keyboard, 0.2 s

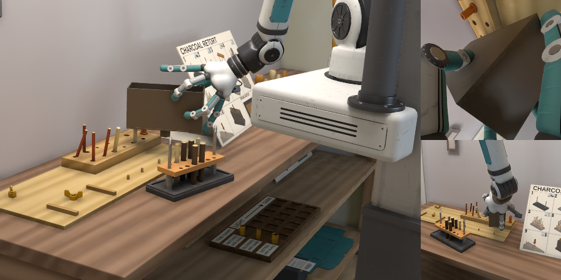R -43 428 1731, -79 61 1, -3 -2 -100, 72, tips 0 -47 146, 92 -29 144, 26 34 146, -27 34 146, -98 -32 141. Base. Camera 580, 2 29 96, 100 -6 0

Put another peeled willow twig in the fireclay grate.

> x15
